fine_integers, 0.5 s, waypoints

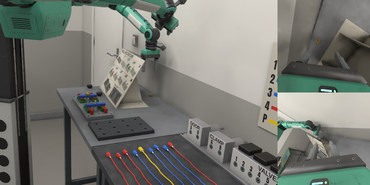R 630 42 449, -3 88 -48, 83 -25 -51, 40. L 529 428 178, -1 0 -100, -69 -72 0, 78. Base. Camera 727 -1286 549, -14 95 -29, 98 16 6
62978,4247,44920,-18675,-10112,-5561,3973,52931,42778,17798,29128,-11768,-161,7842,0,0,0

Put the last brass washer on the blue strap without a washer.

63000,4209,44889,-18666,-10107,-5555,3973,53776,44862,4497,29348,-11178,-70,7842,12,31,-4
